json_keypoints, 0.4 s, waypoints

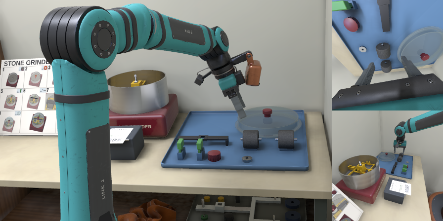R 506 -490 887, -10 -33 -94, 96 -30 0, 74. Camera -727 -94 1369, 93 -13 -34, -17 -98 -11
{"arm": {"points": [518.2, -450.8, 999.7, 461.7, -476.4, 886.9, 551.1, -504.1, 887.2]}}

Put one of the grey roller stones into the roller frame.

{"arm": {"points": [503.6, -469.3, 960.7, 443.7, -487.6, 848.2, 528.9, -526.2, 848.0]}}
